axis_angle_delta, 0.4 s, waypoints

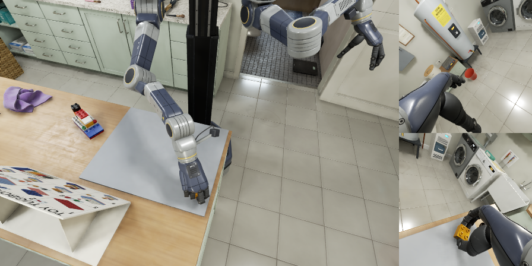R 686 11 27, 0 0 -100, 91 41 0, 28, tips 15 25 124, 23 68 125, 6 68 125, -10 40 65, -21 40 59. L 242 590 260, 0 0 -100, -62 -78 0, 96, tips 15 12 123, 21 -106 124, 4 -106 125, -13 -107 122, -28 -104 102. Base. Camera 1008 10 702, -65 0 -76, -3 100 2

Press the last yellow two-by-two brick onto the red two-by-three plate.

right position: -0.2 -0.4 2.7; rotation: -0.08 0.13 -0.99 0.5; gripper: 1.2; thumb: 0.2 2.3 -0.8; index: -0.2 -1.3 -0.3; middle: -0.1 -1.2 -0.4; ring: 0.0 0.0 -0.4; little: 0.1 0.1 -0.4
left position: 0.0 0.0 0.0
base: 0.0 0.0 0.0
